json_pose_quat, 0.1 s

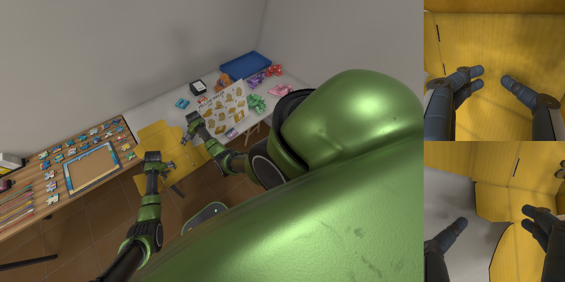R 598 -206 53, 1 53 -85, -32 81 50, 79, tips 0 -49 145, 12 48 147, -12 48 147. L 495 -10 24, -1 -44 -90, 2 90 -44, 24, tips 0 18 143, 12 -23 147, -12 -23 147. Base. Camera 86 -39 925, 41 -30 -86, -59 -80 0
{"right": {"position": [0.598, -0.206, 0.053], "rotation": [0.050, -0.155, 0.949, 0.270], "gripper": 0.079, "thumb": [0.000, -0.049, 0.145], "index": [0.012, 0.048, 0.147], "middle": [-0.012, 0.048, 0.147]}, "left": {"position": [0.495, -0.010, 0.024], "rotation": [0.002, -0.012, -0.974, 0.228], "gripper": 0.024, "thumb": [0.000, 0.018, 0.143], "index": [0.012, -0.023, 0.147], "middle": [-0.012, -0.023, 0.147]}, "base": [0.000, 0.000, 0.000]}

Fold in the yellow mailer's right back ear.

{"right": {"position": [0.598, -0.200, 0.053], "rotation": [0.053, -0.154, 0.944, 0.288], "gripper": 0.080, "thumb": [0.000, -0.048, 0.146], "middle": [-0.012, 0.047, 0.146]}, "left": {"position": [0.495, -0.012, 0.018], "rotation": [0.003, -0.013, -0.973, 0.231], "gripper": 0.035, "thumb": [0.000, 0.030, 0.147]}}
